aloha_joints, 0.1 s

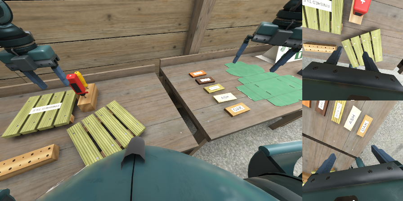R joints 121 72 -98 89 -80 111 -121, 421 -443 317, 1 1 -100, -64 -77 -1, 110. L joints 108 59 -89 100 102 -104 50, 445 305 274, 0 0 -100, 14 -99 0, 64. Torso joints 336. Base. Camera 108 -10 503, 67 -8 -73, -12 -99 0
[1.882, 1.036, -1.559, 1.746, 1.778, -1.815, 0.880, 0.58, 2.117, 1.250, -1.708, 1.560, -1.391, 1.944, -2.117, 1.00, 0.336, 0.000, 0.000, 0.000]

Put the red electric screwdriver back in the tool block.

[1.881, 1.044, -1.555, 1.761, 1.787, -1.819, 0.890, 0.58, 2.118, 1.250, -1.708, 1.560, -1.392, 1.943, -2.117, 1.00, 0.336, 0.000, 0.000, 0.000]
